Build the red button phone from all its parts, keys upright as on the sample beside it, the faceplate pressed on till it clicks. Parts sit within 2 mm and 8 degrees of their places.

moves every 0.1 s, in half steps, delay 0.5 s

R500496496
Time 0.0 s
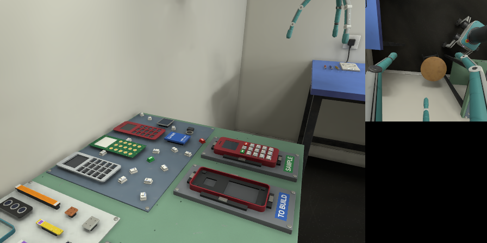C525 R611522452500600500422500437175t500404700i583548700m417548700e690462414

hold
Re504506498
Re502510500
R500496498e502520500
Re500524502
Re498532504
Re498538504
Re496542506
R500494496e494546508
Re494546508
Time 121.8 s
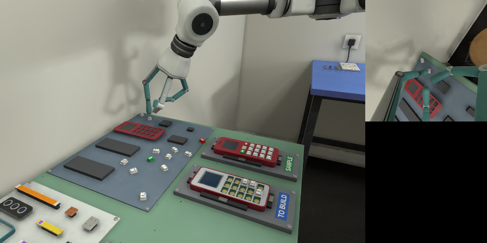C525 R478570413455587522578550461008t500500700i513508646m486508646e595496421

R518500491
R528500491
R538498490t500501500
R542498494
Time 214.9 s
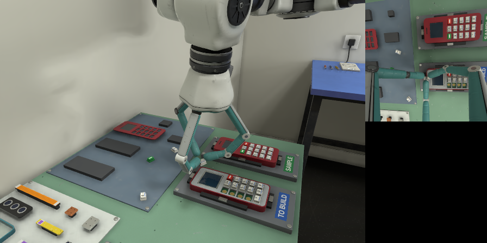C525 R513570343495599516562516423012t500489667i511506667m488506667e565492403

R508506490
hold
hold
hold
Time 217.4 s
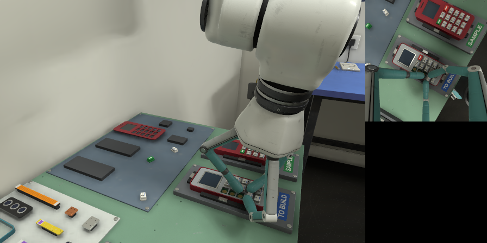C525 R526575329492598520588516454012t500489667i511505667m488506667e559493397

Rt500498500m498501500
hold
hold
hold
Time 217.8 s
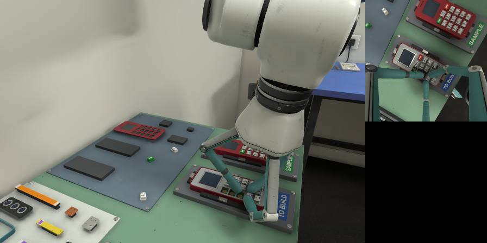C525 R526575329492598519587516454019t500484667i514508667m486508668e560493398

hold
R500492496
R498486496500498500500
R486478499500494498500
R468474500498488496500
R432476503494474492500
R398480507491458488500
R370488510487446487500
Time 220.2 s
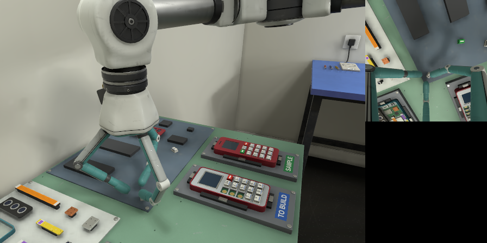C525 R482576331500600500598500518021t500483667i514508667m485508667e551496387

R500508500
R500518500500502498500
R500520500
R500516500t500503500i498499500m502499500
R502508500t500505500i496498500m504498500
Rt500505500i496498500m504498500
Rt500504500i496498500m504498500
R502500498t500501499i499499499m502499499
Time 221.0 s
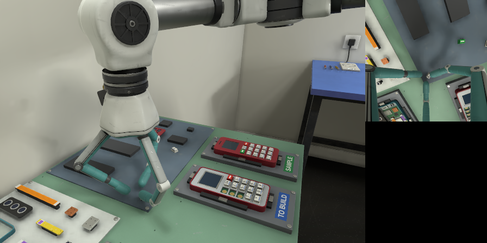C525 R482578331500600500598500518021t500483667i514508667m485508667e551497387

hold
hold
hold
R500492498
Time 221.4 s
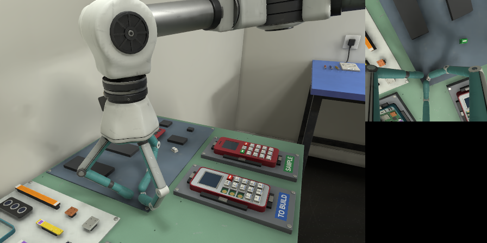C525 R482579332501600500598499518013t500488667i511507667m488507668e551498387

R504484498
R516472497502506502500
R538464496506514502500
R580458494514534505500
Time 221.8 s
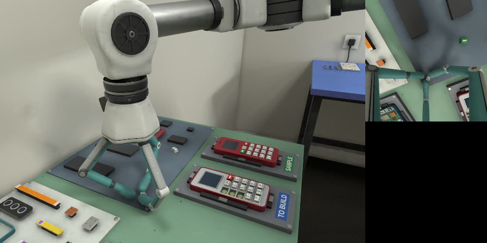C525 R482580332501600500598500518012t500489666i512506667m489506667e551498387

R622456492520552507500
R656460491525566511500
R670470490525572515500
R658484491525568515500
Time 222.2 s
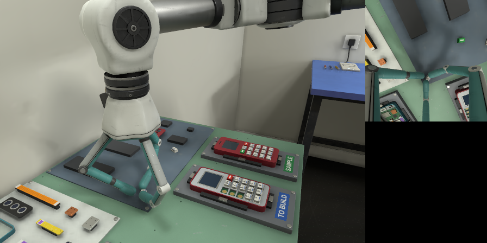C525 R484577331500600500599500515012t500489666i512506667m489506667e552496388

R634496492521560515500
R596508493514544509500
R560514495510528506500
R532512496
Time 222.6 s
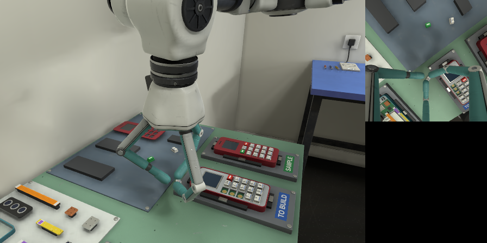C525 R504571331496599512599506486012t500489666i512506667m489506667e557490395

R514506497502506500500
hold
R502500498
hold
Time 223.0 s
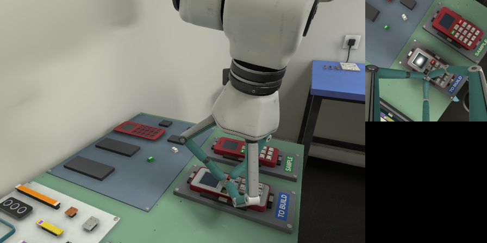C525 R522571331494597523590515460012t500489666i512506667m489506667e558488396

hold
hold
hold
hold
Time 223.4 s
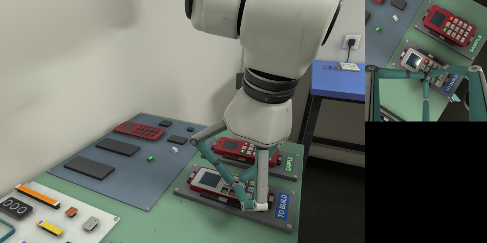C525 R523572331494597524590515458012t500489666i512506667m489506667e558489396

R498508496502502500500
R498514496504502500500
R498518496
R500514496
hold
R502502494
R502500492498500500500
R502500490496500500500
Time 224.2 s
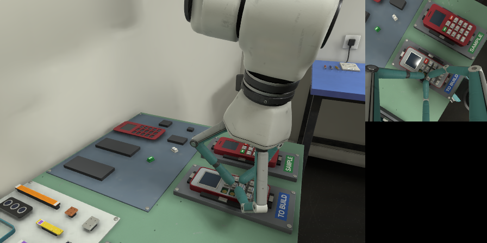C525 R523573331495597525589516458012t500489666i512506667m489506667e557490395

R502500492494500502500
R500502496492498504500
hold
R500500498
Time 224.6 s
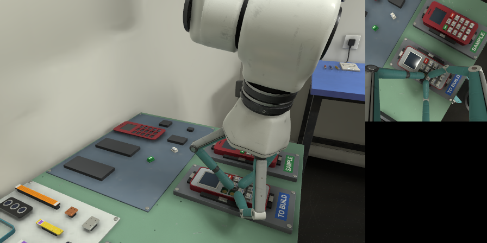C525 R523575331495597525589516458012t500489666i512506667m489506667e556490395

Rt500498501i499501500m500501500
Rt500496501i501502500m498502500
Rt500495501i502503500m496502500
Rm497502500
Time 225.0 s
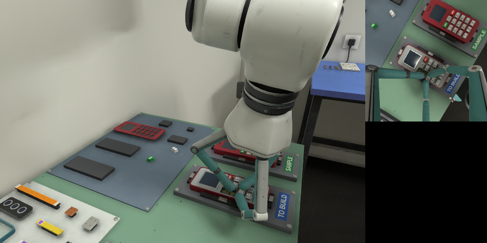C525 R523575330493597522589516458012t500489666i512506667m489506667e558491396

hold
hold
hold
hold
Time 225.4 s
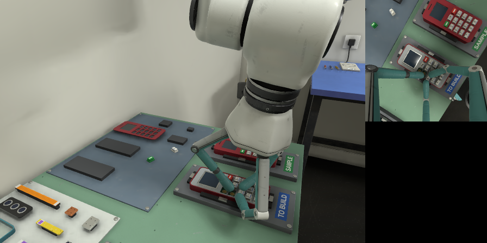C525 R523575330493598521589516458016t500486667i513507667m488507667e558491397

hold
R500492498
R500486500498502500500
R494480506498510502500
R489478517496524504500
R474478539490552508500
R459480562487582513500
R450484580483606515500
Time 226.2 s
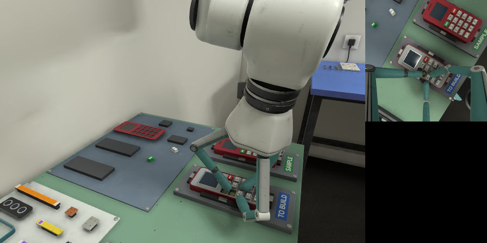C525 R523575330493598521589516458020t500483668i514509667m486509667e558491397

R444490589481618515500
R444496591481622513500
R442500591482624511500
R444504593484624509500
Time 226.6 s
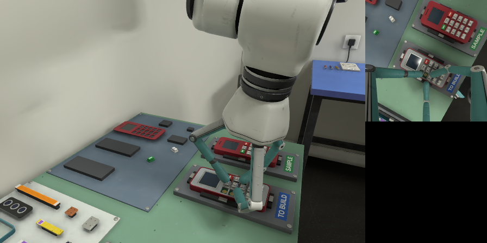C525 R521572333493598519581517444020t500483668i514509667m486509667e562491401

R442506591484624507500
R444510591486624505500
R446514589486622503500
R452518578488612501500
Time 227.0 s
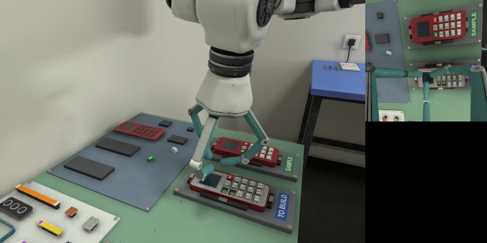C525 R513570346495599512533513406020t500483668i514509667m486509667e571496408

R459522564490596500500
R472520543494570500500
R483518525498544500500
R492512510500522500500
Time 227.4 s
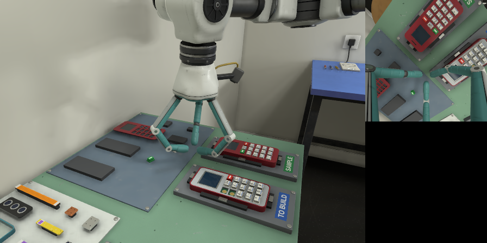C525 R503572362499600505460504409020t500483668i514509667m486509667e576500410

hold
R498502500
hold
hold
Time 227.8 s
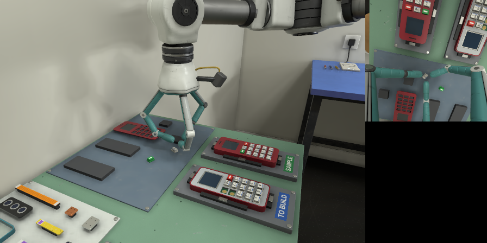C525 R498575370500600500426500433020t500483668i514509667m486509667e577504411

hold
hold
hold
hold
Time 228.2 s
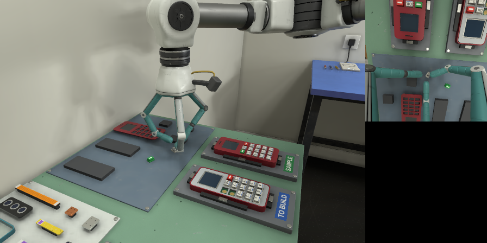C525 R498576371500600500422500438020t500483668i514509667m486509667e577505410

R502508498
R504516498
R504520498
R502514498t500503500i498498500m502498500
R500508496t500505500i496497500m504497500
Rt500505500
Rt500501500i499500500m501500500
Rt500501499i498500499m502500499
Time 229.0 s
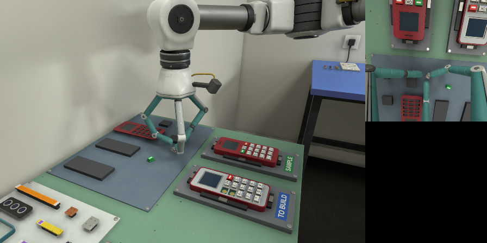C525 R498578371500600500422500437020t500483668i514509667m486509667e578506410

hold
Rt500502499i498499499m503499499
hold
hold
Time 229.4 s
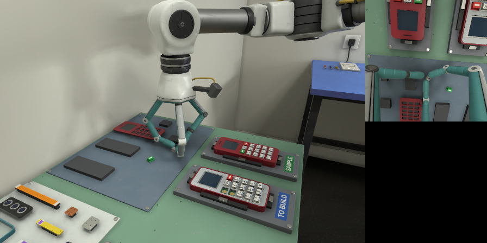C525 R498579371500600500422500437013t500488668i512506667m488506667e577506410

R500492496m502499499
R500484496
R504476490500492502500
R509472482502478502500
R520470461506446502500e496472504
R531468440512416499500
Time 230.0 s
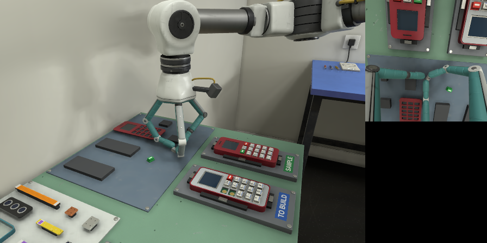C525 R498580371500600500422500437011t500490666i512506667m489506667e577506410

R540470422514392497500
R546472414516380495500
R550478412518376493500
R550480410518376491500
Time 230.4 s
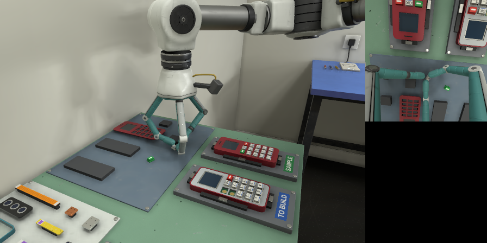C525 R499576370499600501426500433011t500490666i512506667m489506667e578504411

R550484410517376487500
R550488410519378485500
R550492410519378483500
R550498410519380481500
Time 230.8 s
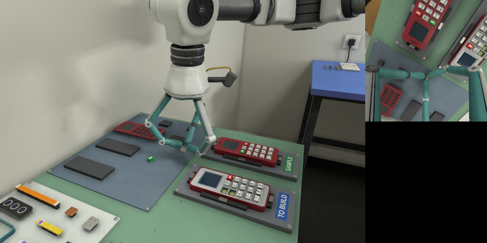C525 R504572359498600507472507404011t500490666i512506667m489506667e574498410

R544502420519390481500
R537508434515406481500
R526512455511432485500
R515512471508458490500
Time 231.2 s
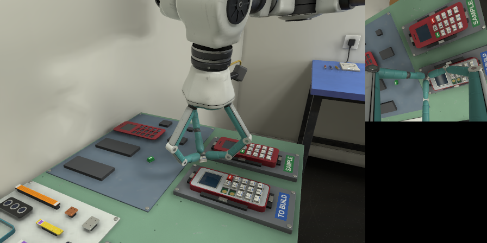C525 R512570346496599516537516408011t500490666i512506667m489506667e566493405

R509510486504478496500
R504506492
hold
hold
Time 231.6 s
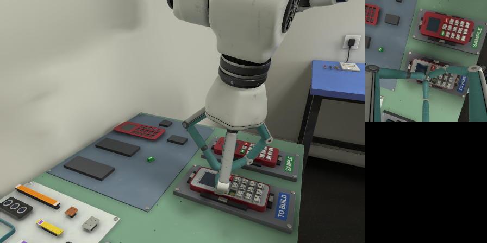C525 R518570335495597523582517446011t500490666i512506667m489506667e559489397

hold
hold
hold
hold
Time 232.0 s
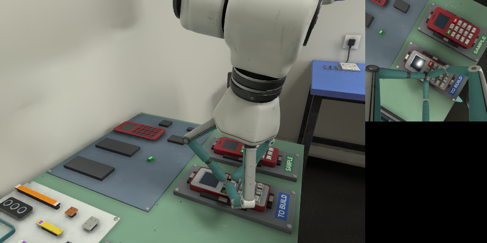C525 R520572332494597524589516458011t500490666i512506667m489506667e557489396

hold
R498506496502498498500
R498514496504494496500
R498516496
R498514496
R500508496
R502502494
R504500492498500500500
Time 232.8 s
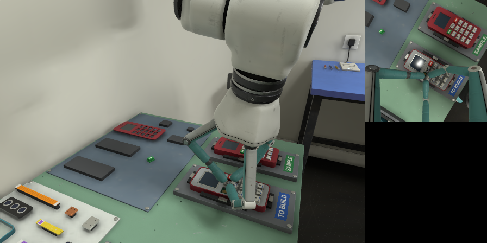C525 R520573332495597524590515459011t500490666i512506667m489506667e557490396

R504500492496500502500
R502500494494500502500
R500502496492498504500
hold
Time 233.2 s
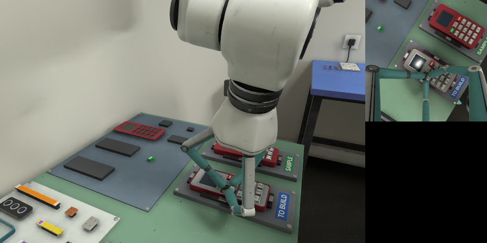C525 R520575332495597525591515460011t500490666i512506667m489505667e556491395

hold
Rt500498501i498500500m500501500
Rt500495501i501502500m498502500
Rt500494501i502503500m496503501
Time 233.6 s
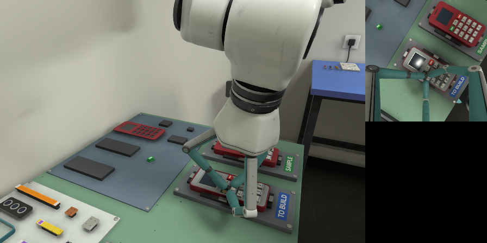C525 R520575331494597523591515460011t500490666i512506667m489505667e557491396

hold
R500498498t500498500
hold
hold
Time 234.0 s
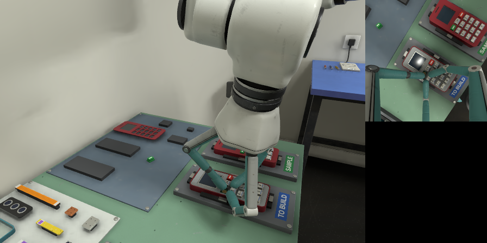C525 R520575331493598521591515461015t500486667i513507668m488507667e558492397

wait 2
R500492498
R498486500498502500500
R488478507
R473474519496506500500
R442474545492514500500
R413478570486522499500
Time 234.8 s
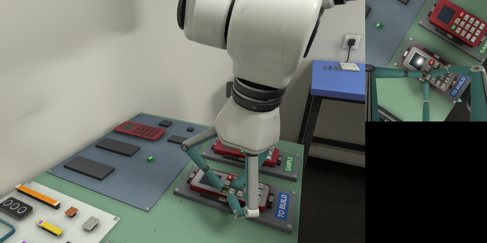C525 R520575331493598521591515461021t500483668i514509668m485508668e558492397

R392488591482528499500
R381496598480530497500
R377506602480532497500
R379512598480532497500
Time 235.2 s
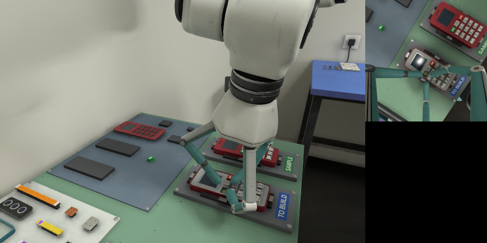C525 R516572333493598519590514458021t500483668i514509668m485508668e560490399

R392518589482530499500
R411522574486526499500
R438524551492518500500
R461522530496512500500
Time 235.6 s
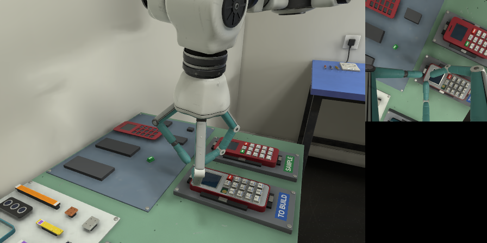C525 R502571345497599511583509445021t500483668i514509668m485508668e564492402

R481516513
R492508504
hold
R500500498500500500500
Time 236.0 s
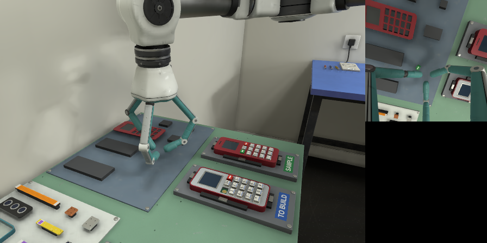C525 R486574359500600501574501432021t500483668i514509668m485508668e563496401

hold
hold
hold
hold
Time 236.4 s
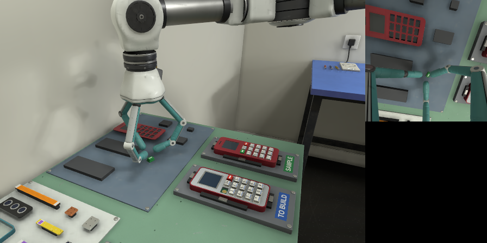C525 R482576362500600500571500430021t500483668i514509668m485508668e562497400

hold
R500508498
R500516500
R500520500500498500500
R500516500t500503500i498498500m503499500
R500508498t500505500i496497500m505498500
R502502496t500505500i496497500m505497500
Rt500501499i499500499m501499499
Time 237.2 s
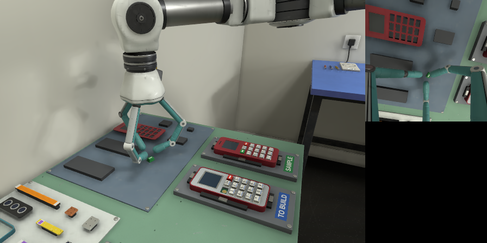C525 R482578362500600500571500430021t500483668i514509668m485508668e562498400

Rt500501499i498500498m502499498
Rt500500499
Ri498499499
hold
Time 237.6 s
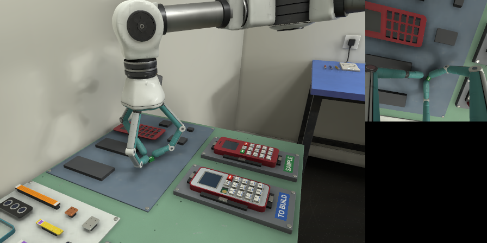C525 R482580362500600500572500430013t500488668i512506668m489506668e562499400

hold
hold
R500492498
R502484496
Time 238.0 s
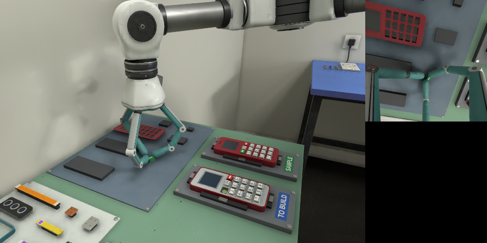C525 R482580362500600500572500430012t500489666i512506667m489506667e562499400

R510474490502498502500
R523468479504496502500
R550464456510488504500
R577462432516480503500
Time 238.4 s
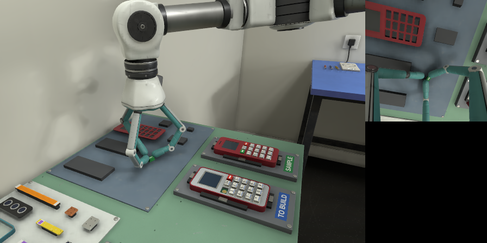C525 R483580362500600500572500430012t500488666i512506667m489506667e562499400

R598464415520474503500
R608468407522472501500
R614478405522472499500
R612486405522472499500
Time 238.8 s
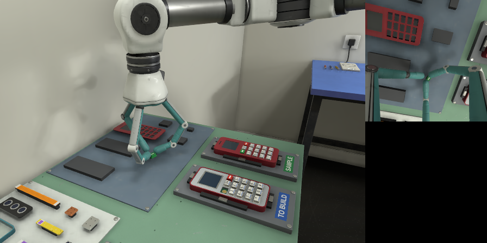C525 R485575359499600502573502432012t500488666i512506667m489506667e564497401

R600496415522474499500
R585502428518478499500
R560510449514484497500
R538514466508490498500
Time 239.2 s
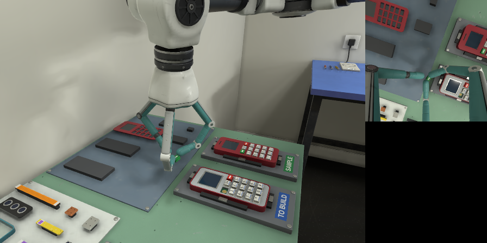C525 R500570347496599513582510444012t500488666i512506667m489506667e564491402

R519512481
hold
hold
hold
